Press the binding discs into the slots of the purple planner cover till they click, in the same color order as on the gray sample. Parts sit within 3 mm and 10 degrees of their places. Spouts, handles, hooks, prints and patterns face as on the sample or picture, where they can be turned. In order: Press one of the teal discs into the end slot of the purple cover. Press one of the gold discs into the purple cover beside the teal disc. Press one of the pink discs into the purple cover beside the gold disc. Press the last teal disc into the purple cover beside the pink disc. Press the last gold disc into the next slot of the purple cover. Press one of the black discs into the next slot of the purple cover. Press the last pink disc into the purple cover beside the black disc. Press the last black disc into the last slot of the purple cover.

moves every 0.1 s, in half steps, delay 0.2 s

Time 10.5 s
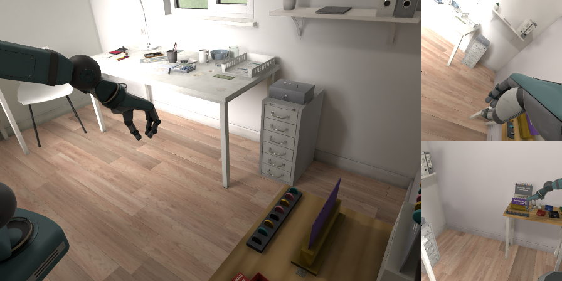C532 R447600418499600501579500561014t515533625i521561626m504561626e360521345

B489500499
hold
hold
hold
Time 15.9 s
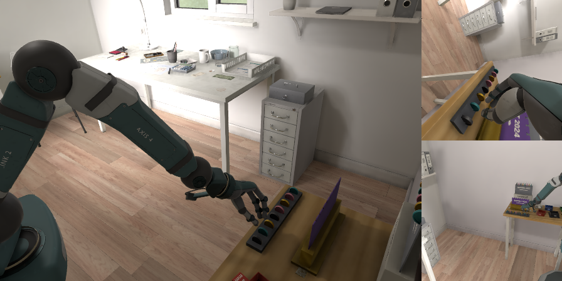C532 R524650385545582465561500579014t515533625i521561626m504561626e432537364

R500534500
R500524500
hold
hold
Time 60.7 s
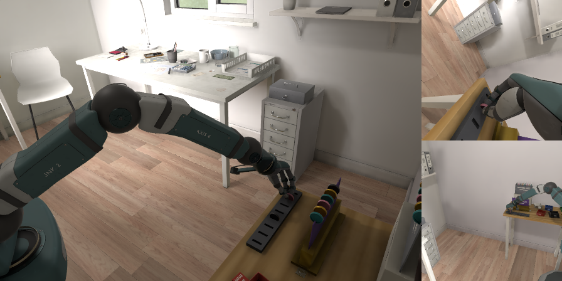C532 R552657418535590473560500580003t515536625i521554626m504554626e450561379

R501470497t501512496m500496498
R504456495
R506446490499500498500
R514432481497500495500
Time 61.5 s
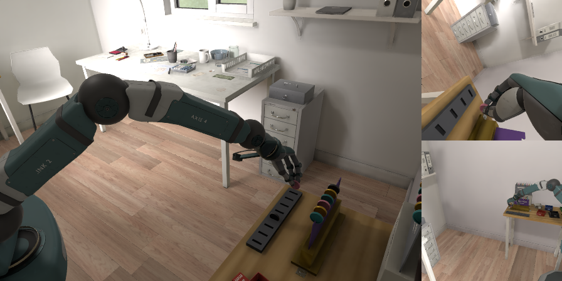C532 R555640414538588472560500580001t515538624i520554625m504555625e446553375

R536428454493500488500
R545440449492498486500
R551456448490498487500
R550484454491500489500
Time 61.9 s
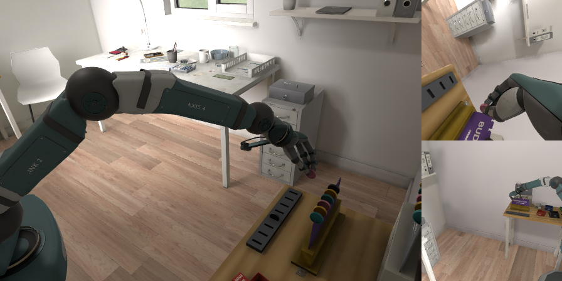C532 R563621404546583468559498580001t515538624i520554625m504555625e444549369

R542508465493500488500
R526520476495500491500
R512518489497500495500
R504512495500500496500
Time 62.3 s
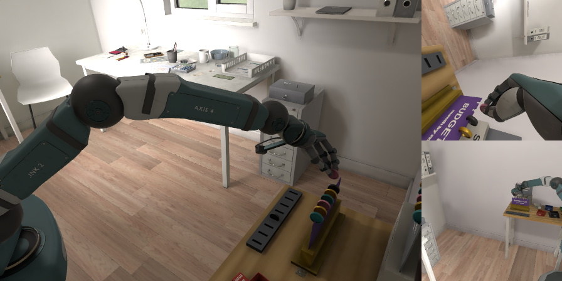C532 R572618395552578464559498581001t515538624i520554625m504555625e448552368

hold
hold
hold
Rt501513495i500491496m501495497
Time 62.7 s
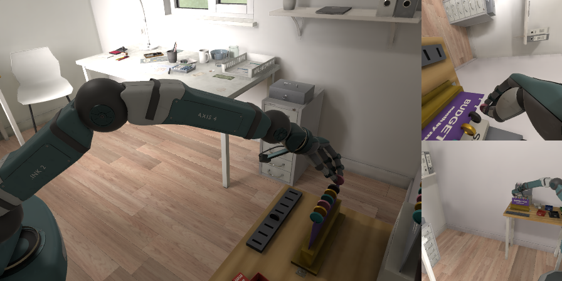C532 R574621394554576464558497581001t515538624i520554625m504555625e449553367

R499504503501502502500t501514495i500490496
R499508503504504503500t502515495m500494498
R501512502i499490496
R500512500
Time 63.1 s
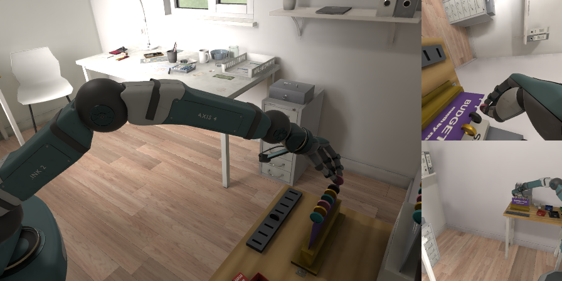C532 R573621394554576464559497581001t515538624i521554625m505554625e449553367

R500510500
R500510500
R500512500
R502512499
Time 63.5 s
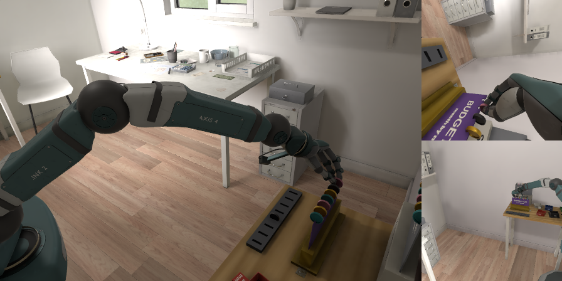C532 R574624394553577464560496580001t515538624i521554625m503554625e450555367

R502512499
R502516499
hold
R502516499
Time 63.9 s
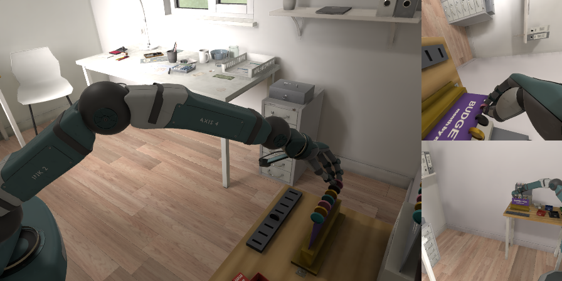C532 R574625394554577464560495580000t514538624i521554625m503554625e450555368

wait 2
R500506500t502511496i500493497m501496498
R501500502501500502500t501503499i500498499m500499499
R501500502t500499500i500501500m500501500
R501500502t500497500i500503500m500503500
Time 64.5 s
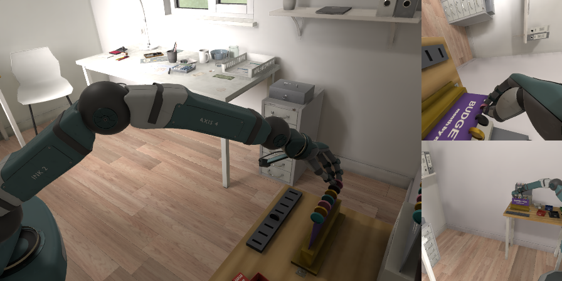C532 R574625394553577464560496580001t515538624i521554625m504554625e450555367

R499500503m500503500
R497498504
R489496509501500502500
R478496514503500505500t500498500i500503500m500502500
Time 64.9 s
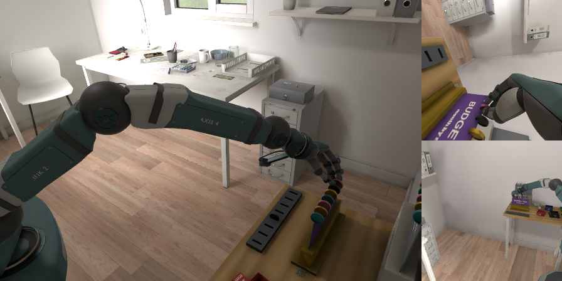C532 R574625395553577465560496580007t514535624i521557625m504557625e450555368

R462500519504500507500t500499500m500503500
R447504520503500510500t500499500i500503500m500503500
R430514514504500511500
R416524506502500512500t501499500
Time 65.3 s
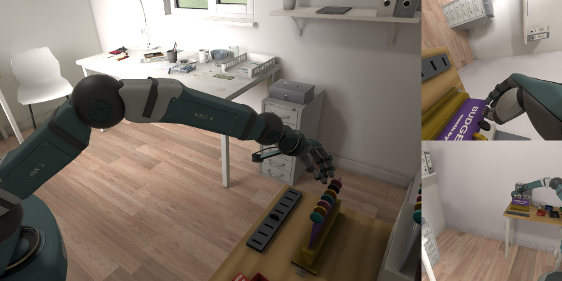C532 R566625398549580466560497580011t514534624i521560625m504560625e446550368

R413534496501500511500
R414542491500500509500
R422552489501500506500
R432562493502500503500
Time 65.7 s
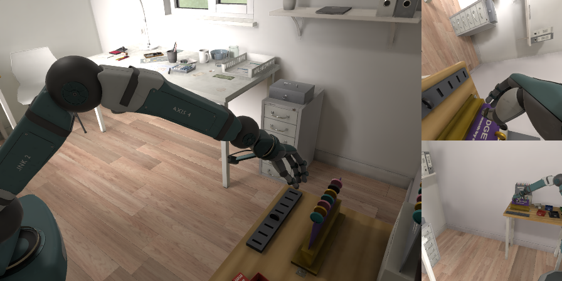C532 R550631399544584468560499580012t515533624i521560625m504561625e439543368

R452576497502500503500
R473582501
R489576504
R495562503501500502500
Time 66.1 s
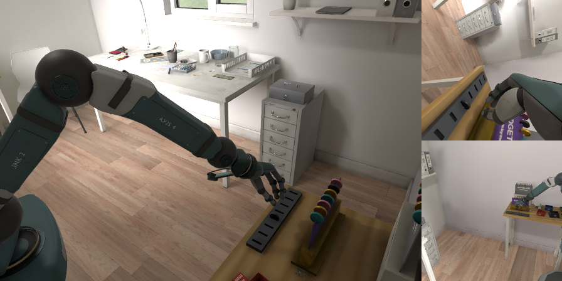C532 R537645398542585468560500580013t515533624i521560625m504561625e436540368

R497540504
R499524503
R500512500
hold
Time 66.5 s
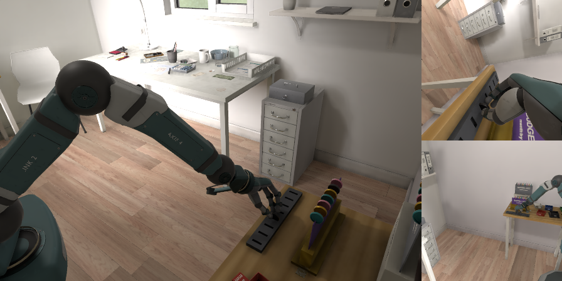C532 R536656398542585469560500580013t515533624i521560625m504561625e441546370

R500500500
hold
Rt500504500i500496500m501495500
R500498500
Rt500504500i500496500m500495500
Rt500504500i500496500m500495500
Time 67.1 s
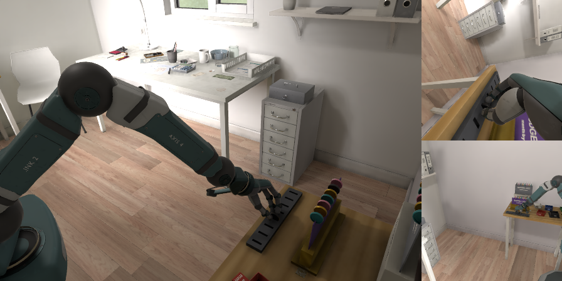C532 R536658398541585469560500580009t515535624i521559625m504558625e442547370

Ri500496500m500495500
Rt500499500m500499500
R500500500t500504498i500498499m500499499
R500498500t501510496i500496498m500498498
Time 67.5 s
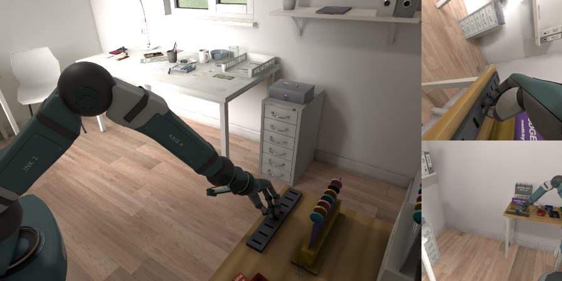C532 R536657398542585469560500580003t515537625i521555626m504554626e442547370

R500492500t501514495i500494497m500497498
R500482500m500496498
R503472501
R508460502t501511497
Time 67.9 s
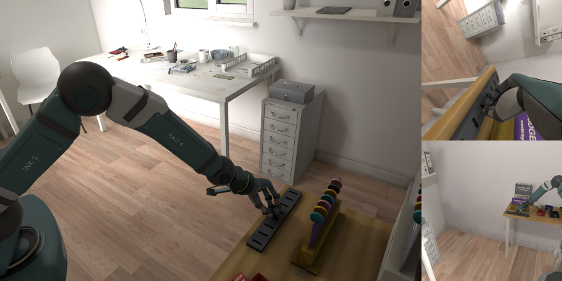C532 R536657398542585469560500580001t516538624i521555625m504554625e442546370

R516448505
R530440508
R545432511499500498500
R555430513
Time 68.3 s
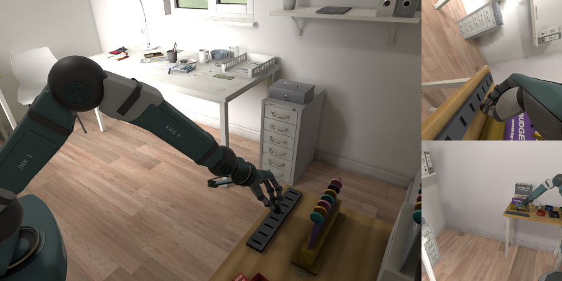C532 R538649399541585469560500580001t516539624i522555625m504554625e439543369

R559434515500500496500
R562438516
R563438515500498496500
R565440514498498497500
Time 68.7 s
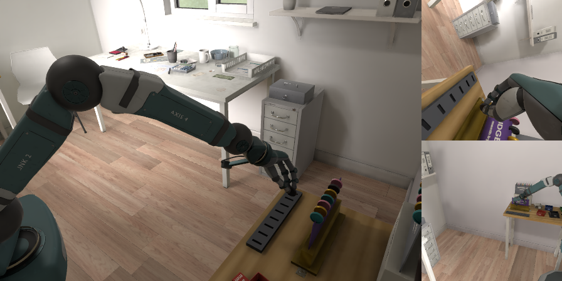C532 R550633402543585469560499580001t516539624i522555625m504554625e440544369

R567444508499498494500
R570456498498500492500
R571468488497500490500
R559490478494498490500
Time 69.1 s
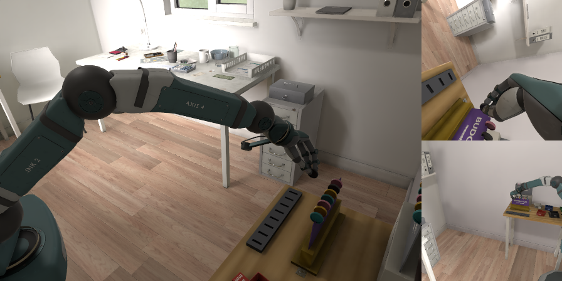C532 R563621404545583468559499581001t516539624i522555625m504554625e444549370

R544508476494498490500
R524518482
R511518491499500494500
R503512496
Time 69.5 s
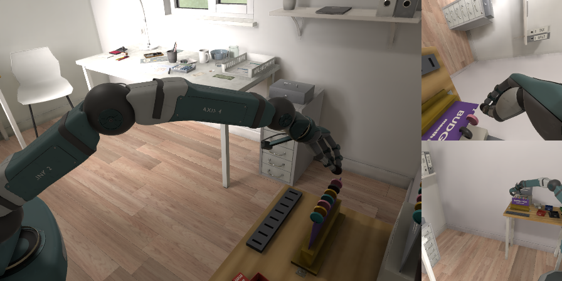C532 R576619399551579465559498581001t516539624i522555625m504554625e452558369

hold
R500500500
hold
Rt501512495i499491496m501495497
